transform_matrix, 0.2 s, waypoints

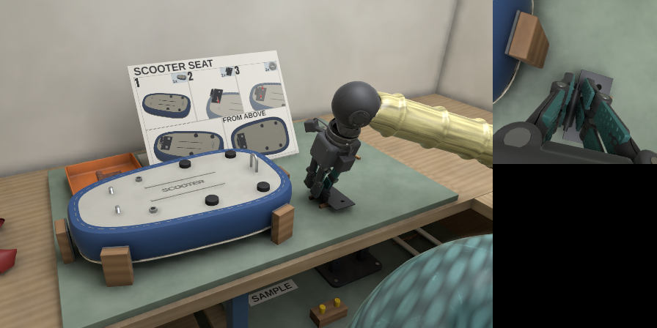R 481 -473 63, 33 -13 -93, -40 -92 -1, 14. Camera 113 211 521, 57 -67 -47, -76 -65 0
matrix: 0.855 -0.397 0.333 0.481 -0.374 -0.918 -0.132 -0.473 0.358 -0.011 -0.934 0.063; gripper: 0.014

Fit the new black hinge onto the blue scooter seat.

matrix: 0.856 -0.397 0.332 0.481 -0.374 -0.918 -0.134 -0.474 0.358 -0.010 -0.934 0.080; gripper: 0.000
